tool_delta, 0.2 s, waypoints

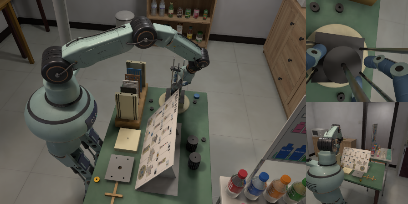R 165 899 1029, -36 89 26, 49 -6 87, 56, tips 0 -60 147, 18 11 147, -23 13 147. Base. Camera 1041, 2 72 70, 100 -3 0

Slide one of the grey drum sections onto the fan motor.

R515501471500500500499t500500500i500500500m500500500 B500500500
